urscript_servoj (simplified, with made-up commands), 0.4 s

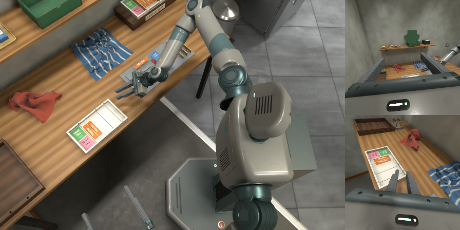R joints 58 78 -102 125 -10 -41 -86, 554 -404 127, 79 11 -60, 13 -99 0, 27. L joints 37 48 4 133 -85 60 7, 525 196 589, 51 -86 -7, -85 -52 11, 128. Torso joints 880. Base. Camera 409 314 1496, -9 -40 -91, -100 4 8
right: servoj([1.0153, 1.3649, -1.7766, 2.1792, -0.1685, -0.7148, -1.4924])
right: rq_move(202)
left: servoj([0.6462, 0.8378, 0.0663, 2.3269, -1.4880, 1.0523, 0.1178])
left: rq_move(0)
set_torso([0.880])
set_base([0.000, 0.000, 0.0000])

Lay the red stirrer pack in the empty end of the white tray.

right: servoj([0.9895, 1.5144, -1.7663, 2.3037, 0.0206, -0.9283, -1.4338])
left: servoj([0.6468, 0.8377, 0.0653, 2.3262, -1.4889, 1.0527, 0.1180])
set_base([0.000, 0.000, 0.0003])
